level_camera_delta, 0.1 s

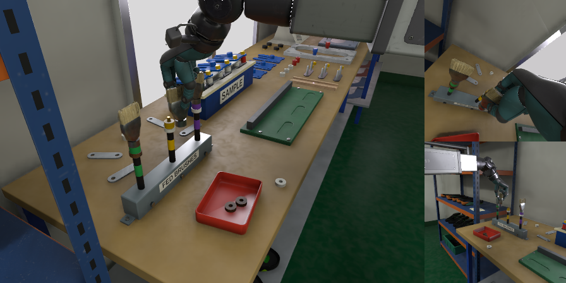R -65 250 551, 0 100 -1, -66 1 75, 11, tips 15 34 122, 23 61 123, 7 60 123, -8 29 65, -17 31 57. Camera 480, 0 53 85, 100 0 0

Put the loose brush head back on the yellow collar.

R478480534500512500489t501516493i500492498m499490496r500500499l500500501
